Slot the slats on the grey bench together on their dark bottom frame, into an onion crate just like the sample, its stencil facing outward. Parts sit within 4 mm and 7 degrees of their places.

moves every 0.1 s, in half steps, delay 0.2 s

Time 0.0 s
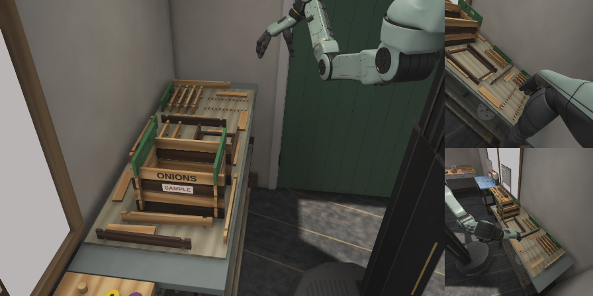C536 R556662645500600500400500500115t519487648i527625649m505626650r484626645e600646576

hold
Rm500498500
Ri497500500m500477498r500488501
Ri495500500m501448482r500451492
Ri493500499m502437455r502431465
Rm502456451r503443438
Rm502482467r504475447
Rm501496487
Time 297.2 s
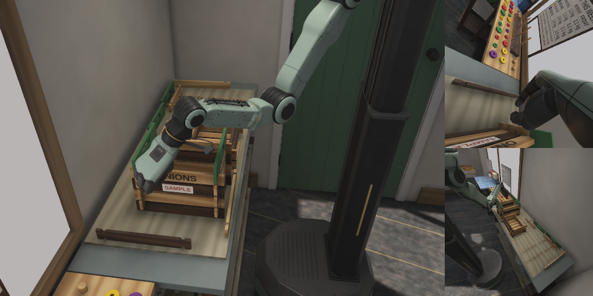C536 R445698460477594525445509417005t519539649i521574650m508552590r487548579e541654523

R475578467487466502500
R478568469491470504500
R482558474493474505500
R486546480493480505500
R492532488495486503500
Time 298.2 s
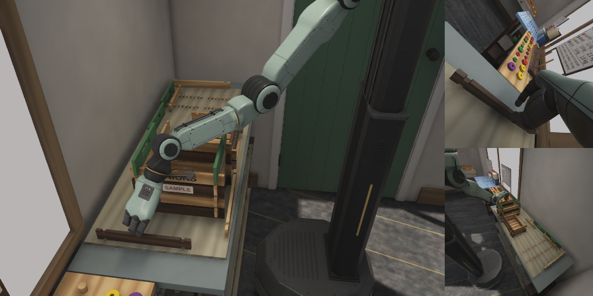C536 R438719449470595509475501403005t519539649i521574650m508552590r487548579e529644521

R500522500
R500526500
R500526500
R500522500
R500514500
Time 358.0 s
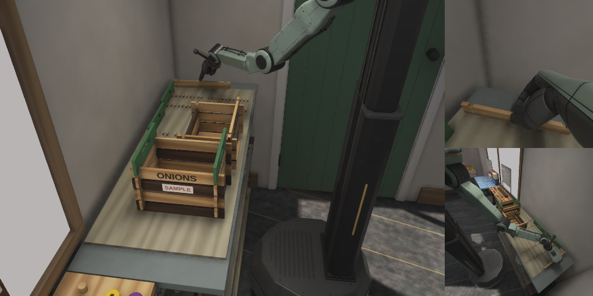C536 R470721714456589515524496597006t519538649i521574650m508553590r487548579e545652611

R500522500
R500514500
R500508500
hold
hold
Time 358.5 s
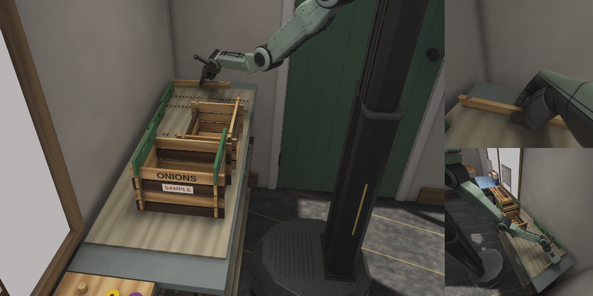C536 R470727714457589515524495597006t519538649i521574650m508553590r487548579e544650613

hold
Rt500503500
Rt500506500i500496501
Rt500506500
Rt500506500i501495500
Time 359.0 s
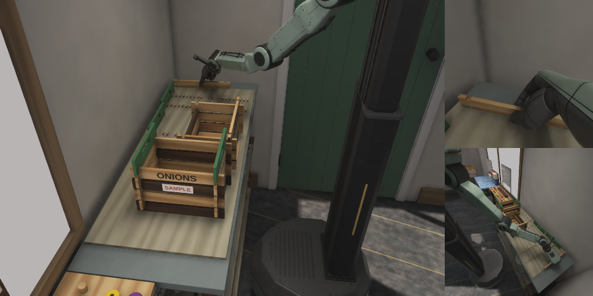C536 R470727714456589515524495597005t519540649i521574650m508553590r487548579e544650613

Rt500506500i501493500
Rt500504498i501494498
Rt501509496i502488495m500500497r500501498
Rt502516494i503483493m500499496r500500496
R500498500t502518494m500500496
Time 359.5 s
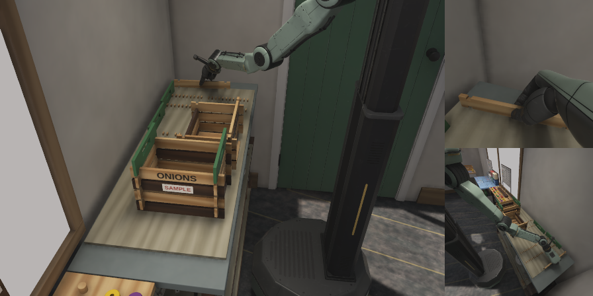C536 R470727714456589515524495597000t519544649i522569651m508553590r487548579e544650613

Rm500500496r500500497
Rm500500496r500500497
Ri503483494m500500496r500500497
Rt503516494m500500496r500500497
Rr500497499
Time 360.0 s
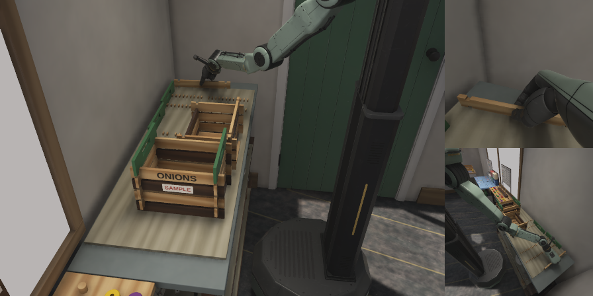C536 R470727714456589515524495597000t519545649i522568650m508552583r487548574e544651613

Rr500497499
hold
hold
hold
hold
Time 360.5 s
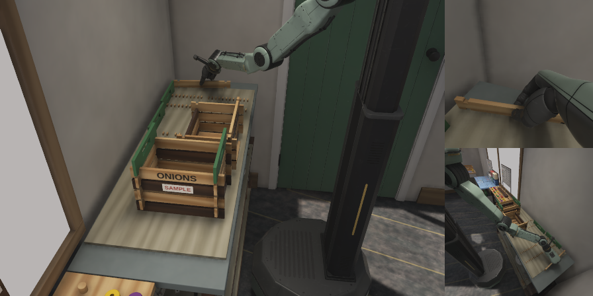C536 R470727714456589515524495597000t519545648i523568651m508552579r487546571e544651613

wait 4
R500482500
R501464497
R500448490
R500440478500498500500
R497430468500496500500
R497424461
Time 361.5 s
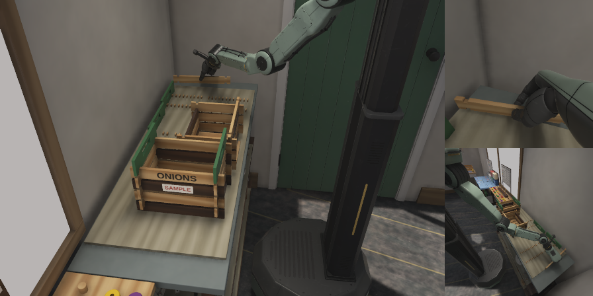C536 R470716712456589515524495597000t519545648i523568651m508552579r487546571e547655608

R499420452500496500500
R499418445498492501500
R497424432497486499500
R498432419499478498500
R498448409500470500500
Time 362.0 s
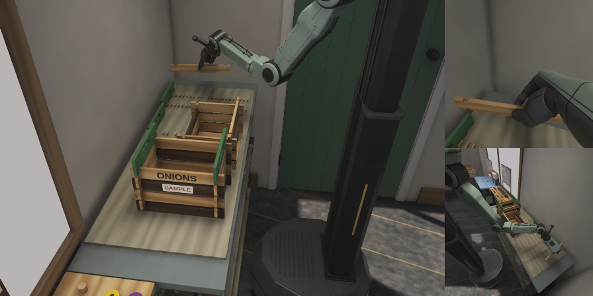C536 R470694697455589512518495598000t519545648i523568651m508552579r487546571e552662598

R495462401500464500500
R497476397497460499500
R496484396497456499500
R495490394498452501500
R497496393498452501500
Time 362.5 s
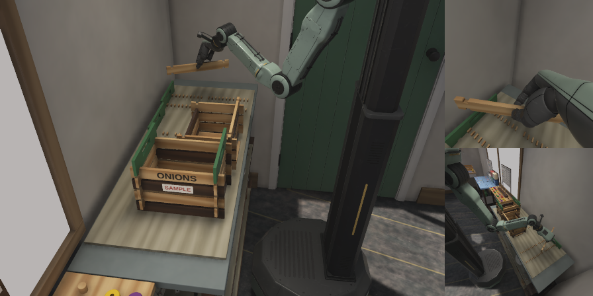C536 R469685670454589497484495599000t519545648i523568651m508552579r487546571e561669586

R497496393497452499500
R497496393497452499500
R495492394498452501500
R495490394498452501500
R495486394497454499500
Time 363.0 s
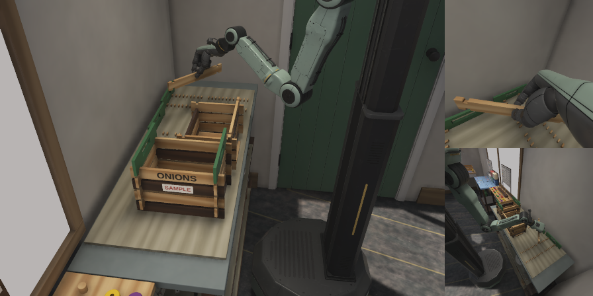C536 R468683639460589478443495582000t519545648i523568651m508552579r487546571e569673577

R495482394497456499500
R494480392497458499500
R492480394497460499500
R494486392498462501500
R495494391498466501500
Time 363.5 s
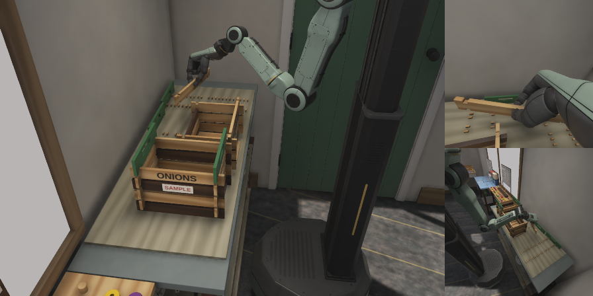C536 R468678609472589464416495553000t519545648i523568651m508552579r487546571e571674573

R496504396497474499500
R495512401497480499500
R497516415497484499500
R497516429497488499500
R498512448498490501500
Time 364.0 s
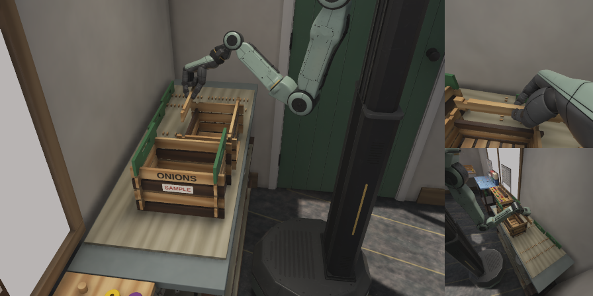C536 R467679581481589458406495533000t519545648i523568651m508552579r487546571e575675567

R500510461498492501500
R500506478
R499502491
hold
hold
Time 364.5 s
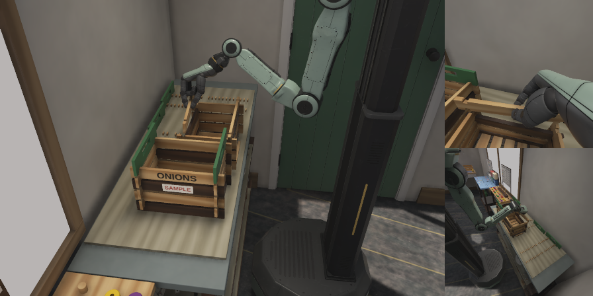C536 R467682572483589457404495527000t519545648i523568651m508552579r487546571e577675565

hold
R500502500501502497500
R499506498502508496500
R498508497502510496500
R501510497502508496500
R503510498502506496500
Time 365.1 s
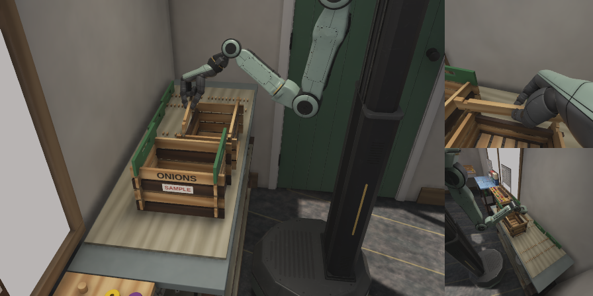C536 R467683572483589458405497531000t519545648i523568651m508552579r487546571e577675564

R503510498501506497500
R502512499
R500512500
R498510501
R500510500
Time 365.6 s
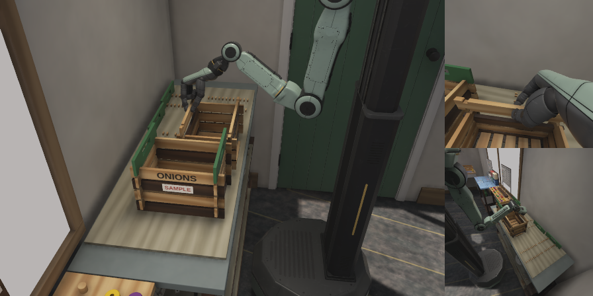C536 R467686572484590459407499535000t519545648i523568651m508552579r487546571e579675564

R500510500
R500510500
R500512500
R500512500
R500510500
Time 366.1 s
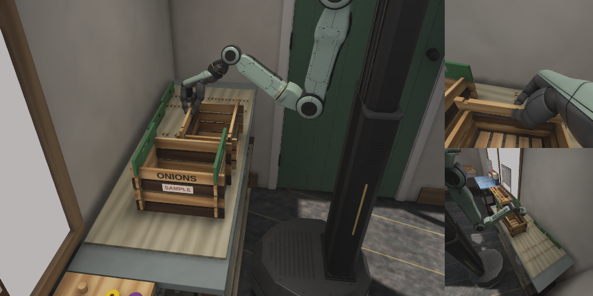C536 R467689572484590459407499535000t519545648i523568651m508552579r487546571e580676563

R500512500
R500508500
R500504500
hold
hold
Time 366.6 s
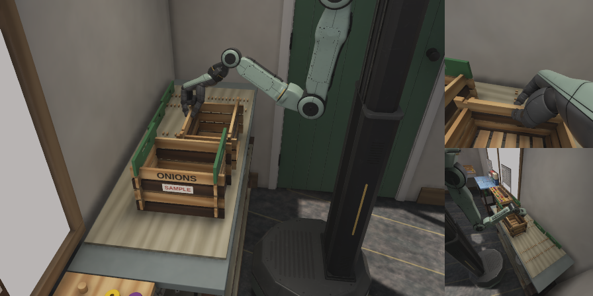C536 R467691572484590459407499535000t519545648i523568651m508552579r487546571e581676563

R500504500t501509497i501491497
Rt500501500i500499500
R500504500t500499500i500501500
hold
Rt500499500i500501500
Ri500501500
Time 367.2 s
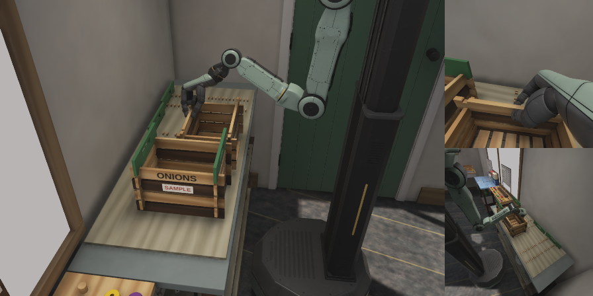C536 R467692572484590460407499536000t519543649i523570651m508552579r487546571e582676563

Rt500496500i499504500
Rt501494499i499505499m500500505r500501504
Rt500496500i498504499m500500507r500501505
Rm500500503r500502505
Ri499500500m500500503r500502504
Rm500500503r500501503
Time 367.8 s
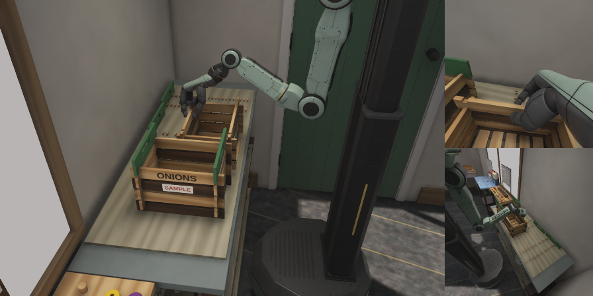C536 R467692572484590460407499536007t519537648i522575650m508552585r487546575e582676563

R500498500m500499504
R500496500m500500503
Rr500501501
hold
hold
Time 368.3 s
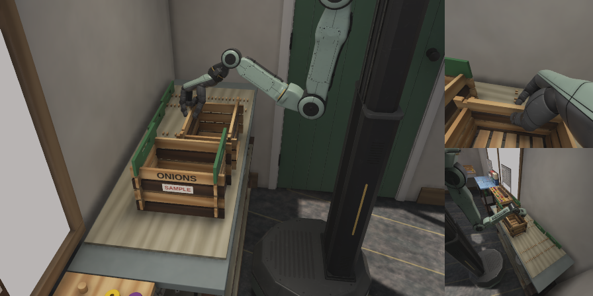C536 R467691572484590460407499536007t519537649i521575650m508552589r487548579e581676563

R500490500t500502500i500499500
R500480500t501505499i501495499m500500498r500500498
R500472500t500501500i500499500m500501500r499500500
R499468503501500497500i500501500m500500501
R494474516500502493500r500500501
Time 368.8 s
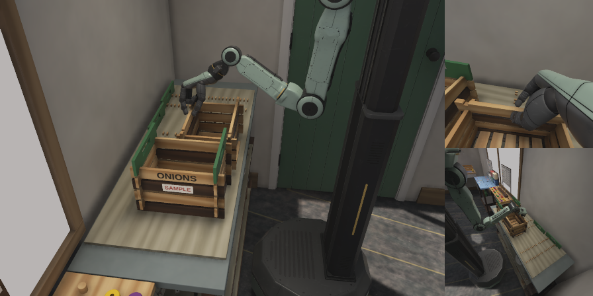C536 R467687572483590460407499536002t520540648i522572650m508552588r487549579e580676563

R488482532500502486500
R480484552502502474500
R471480571502502467500
R464482585505504465500
R461490598509506464500
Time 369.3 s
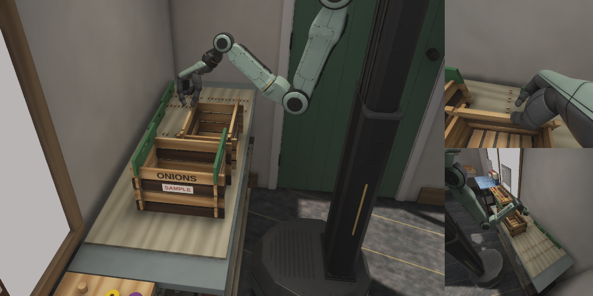C536 R464682583499592460409515538005t519539649i521574650m508552590r487549580e562672571

R460504603518508470500
R458522602529508482500
R461538598535504495500
R461548595539500504500
R461554595540492512500
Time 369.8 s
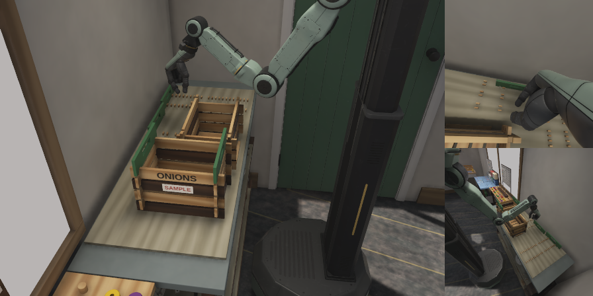C536 R453685611517596477416527547005t519539649i521574650m508552590r487549580e541662582

R460556593537484515500
R462552597532474514500
R463548601527466511500
R461542602526466509500
R461540605526470509500
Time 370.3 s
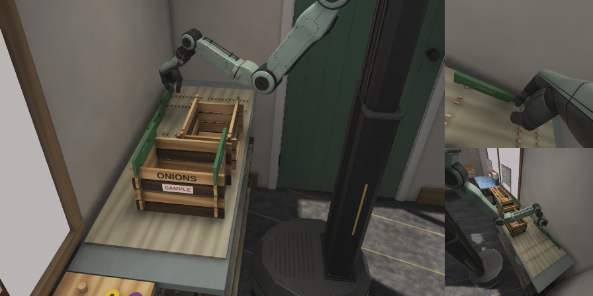C536 R442699639510599508407506535005t519539649i521574650m508552590r487549580e539660588

R463540601530480511500
R465540597535492512500
R471536585534498511500
R475530569530498511500
R482524551521498510500
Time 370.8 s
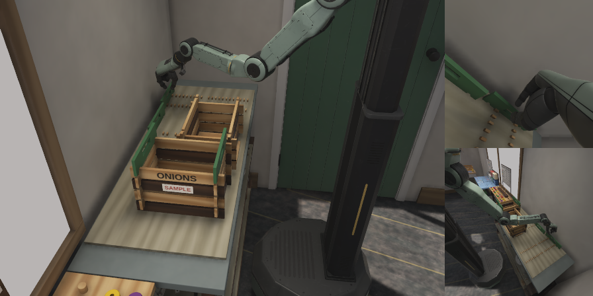C536 R432710668501594535402493520005t519539649i521574650m508552590r487549580e533652598

R487518538516498506500
R492510520511500505500
R496504505505500504500
hold
R501500497
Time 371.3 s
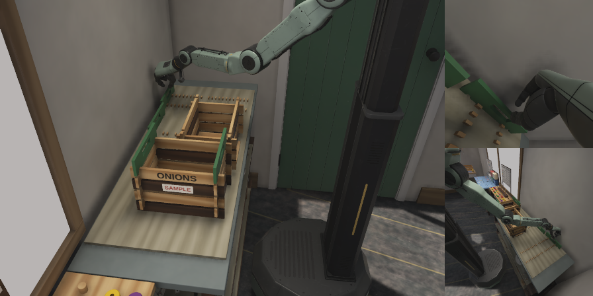C536 R428714677497589546403487518005t519539649i521574650m508552590r487549580e530649601

hold
R500508500
R500518500
R500524500
R499526498
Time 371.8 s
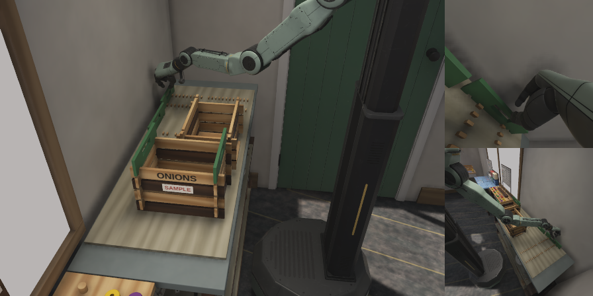C536 R428716677496589546403486518005t519539649i521574650m508552590r487549580e530648601

R501524497
R500516500
R500508500
hold
hold
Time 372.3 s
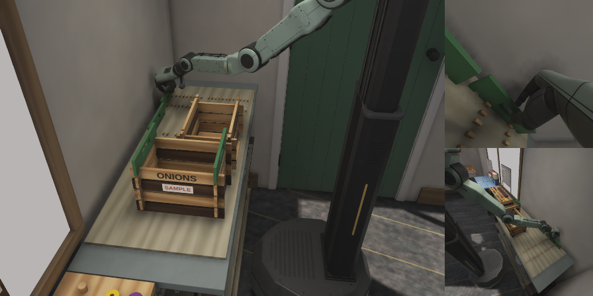C536 R428721677496589546403486518005t519539649i521574650m508552590r487549580e528647602

hold
Rt500503500i500499500
Rt500505500i500497500
Rt500505500i500497500
Rt500505500i500496500
Rt500505500i500496500
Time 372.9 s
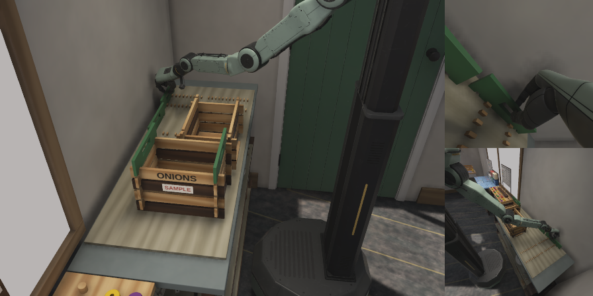C536 R428721677496589546403486518001t519542649i521572650m508552590r487549580e529647602

Rt500503499i500497499
Rt501509497i501492497m500500497r500500497
Rt502515494i503486494m500499496r500500496
Rt502515494i503486494m500500496
Rt502516495i503485495m500500496r500500497
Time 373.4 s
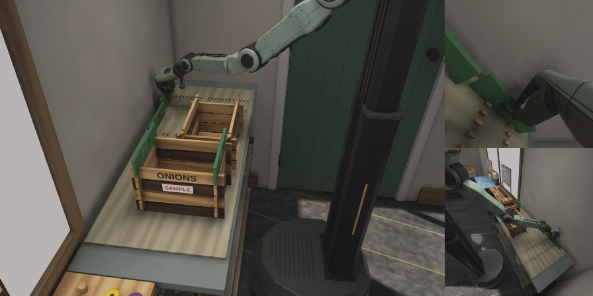C536 R428721677496589546403486518000t519545649i522570650m508552588r487549578e529647602

Ri502485495m500500496r500500497
Rt501515495m500500496r500500497
Rm500500496r500501497
Rr500497499
Rr500497499
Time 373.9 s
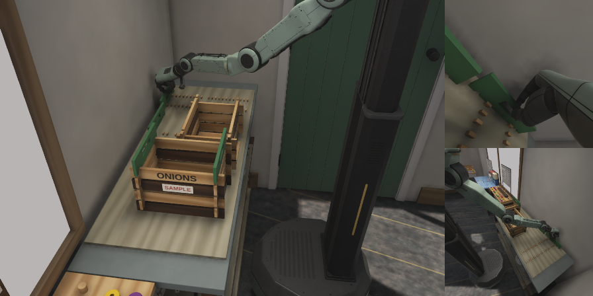C536 R428721677496589546403486518000t520546648i522569650m508552582r487549573e529647602

Rr500497499
hold
hold
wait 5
R500482500
R501462502500498500500
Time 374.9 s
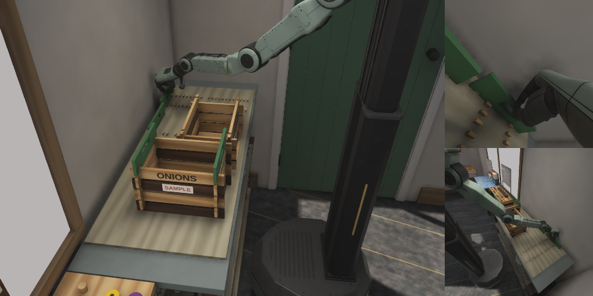C536 R428721677496589546403486518000t520546648i522569650m508552580r487546571e529647602

R509448506497494499500
R520446511494488499500
R532438514492480498500
R543432514488472496500
R548428496486470497500
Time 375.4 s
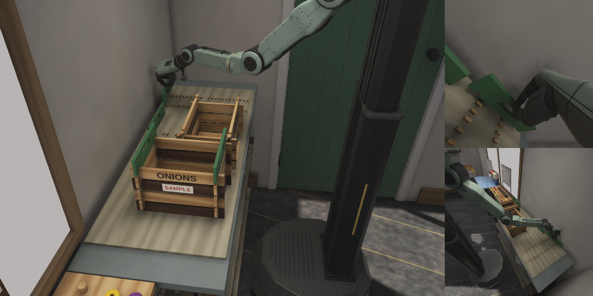C536 R431709678493590544402487512000t519546648i522569650m508552580r487546571e534651603

R545424474486472497500
R542428449491474497500
R539430429493476497500
R535438413495480496500
R531444404496480498500
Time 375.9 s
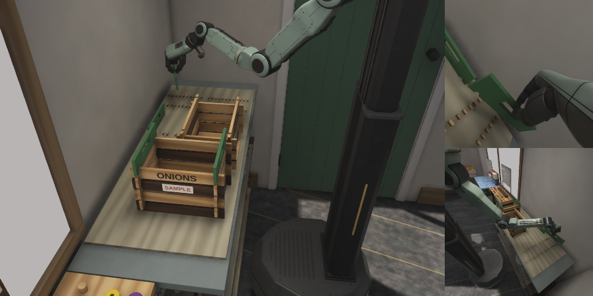C536 R443689671485593533402489487000t519546648i522569650m508552580r487546571e543656603

R527452399497480499500
R525458395497480499500
R525464393497476499500
R527470391497472499500
R529476390496466501500
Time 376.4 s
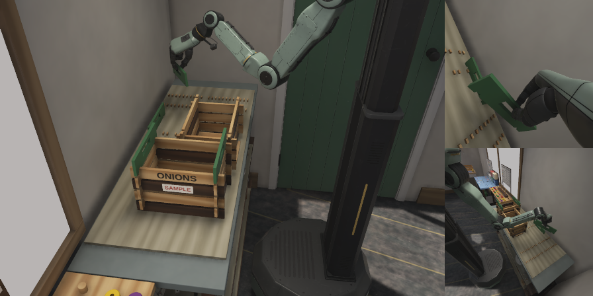C536 R451675644479594528406488468000t519546648i522569650m508552580r487546571e549664592

R532482388496460501500
R534486391496458501500
R537488392494458502500
R537488392496464501500
R536488390499472503500
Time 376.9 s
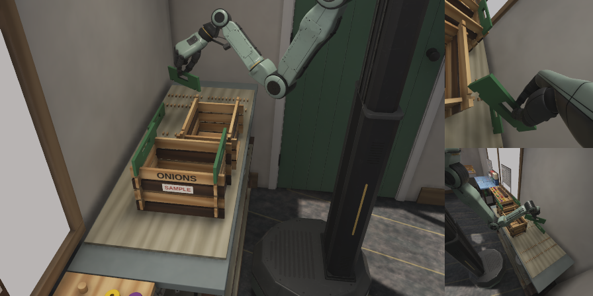C536 R460669614469593518422486438000t519546648i522569650m508552580r487546571e555668584

R538486389501480504500
R539486388501484504500
R538490386502484506500
R536494387502482506500
R535500388502476503500
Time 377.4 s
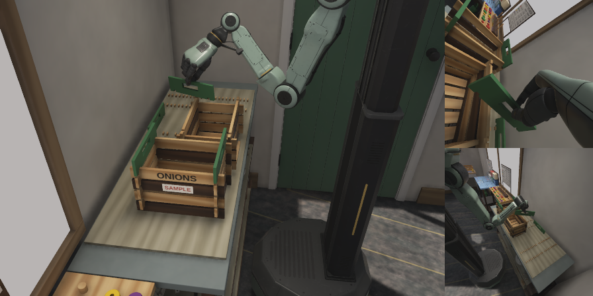C536 R470665583461591512438484423000t519546648i522569650m508552580r487546571e565673572

R536508390502470503500
R534514394502464503500
R531518401502462503500
R527518416499466503500
R522518429498472501500
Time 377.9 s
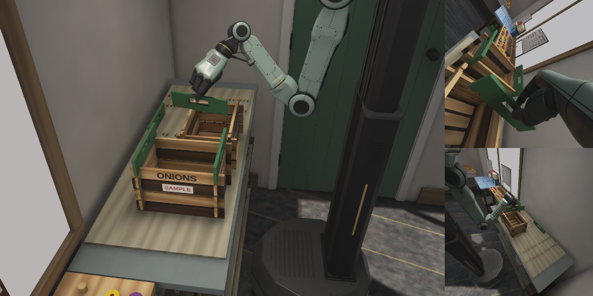C536 R479666553455589505462486409000t519546648i522569650m508552580r487546571e575675564

R515514448500478500500
R511510463500484500500
R505506479
hold
hold
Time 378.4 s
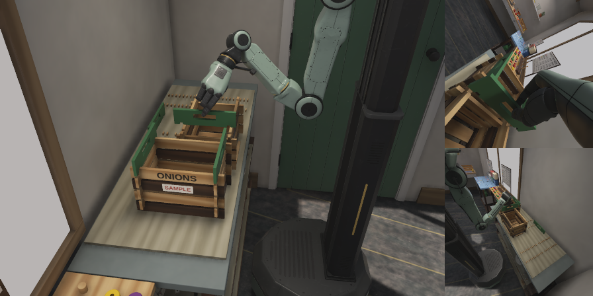C536 R484670538454589497482487403000t519546648i522569650m508552580r487546571e578675562

hold
R500502500498500501500
R501506502496502501500
R501508502496504501500
R502510503496504501500
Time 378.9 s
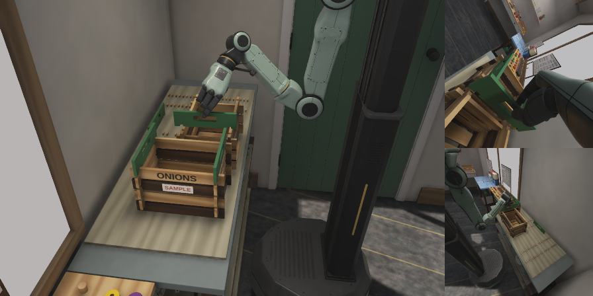C536 R484670537453588496482485403000t519546648i522569650m508552580r487546571e579675562

R502512503496504501500
R499512503
R500510500
R500510500
R500510500
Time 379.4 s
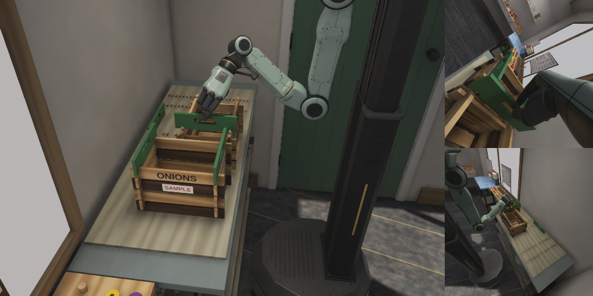C536 R484674538453588494479482404000t519546648i522569650m508552580r487546571e583676562

R500510500
R502512499
R500512500
R500510500
R500510500
